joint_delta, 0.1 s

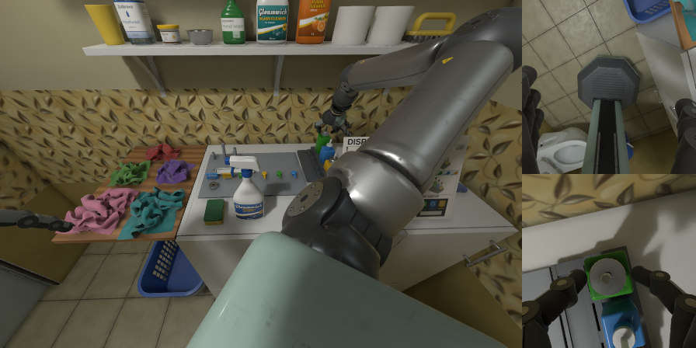R joints 35 132 -72 91 -39 10 -131, 189 -871 1006, 18 -47 -86, -92 -38 2, 42, tips 0 -31 145, 23 102 130, 0 29 147, -23 101 131. L joints 142 10 -117 96 -69 49 -98, 484 29 1132, 0 0 -100, 0 -100 0, 126, tips 0 76 145, 23 -74 147, 0 -74 147, -23 -74 147. Torso joints 677. Base. Head -61 42. Camera 93 -75 1410, 36 -64 -68, -87 -49 0

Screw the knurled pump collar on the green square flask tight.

R518513441473598596332501t500500500i500501500m500500500r500503497 L500499499499500500499500 B500500500
